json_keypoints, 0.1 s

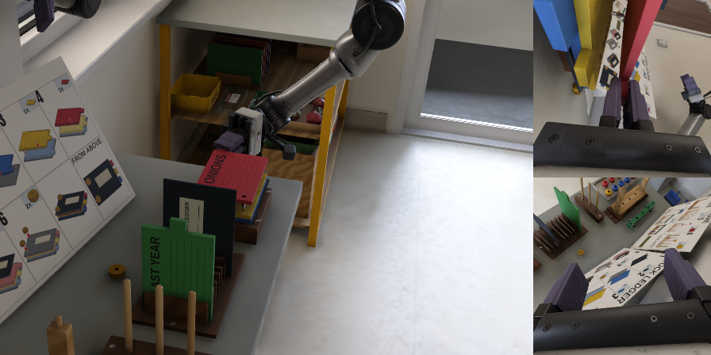R 434 -201 417, 71 42 -57, 68 -61 40, 94. L 158 71 82, 94 -34 -2, 2 0 100, 8. Base. Camera 1425 349 794, -85 -13 -51, -19 98 7
{"right": {"points": [349.1, -250.5, 485.2, 395.4, -165.7, 394.0, 473.1, -235.5, 439.7]}, "left": {"points": [45.1, 112.1, 84.7, 158.1, 71.1, 96.2, 157.5, 71.1, 68.5]}, "base": [0.0, 0.0, 0.000]}

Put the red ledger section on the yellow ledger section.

{"right": {"points": [349.1, -250.6, 485.2, 395.4, -165.7, 394.0, 473.1, -235.6, 439.8]}, "left": {"points": [45.1, 111.7, 77.7, 158.1, 70.6, 85.0, 157.6, 70.7, 65.0]}, "base": [-0.1, 0.0, 0.000]}
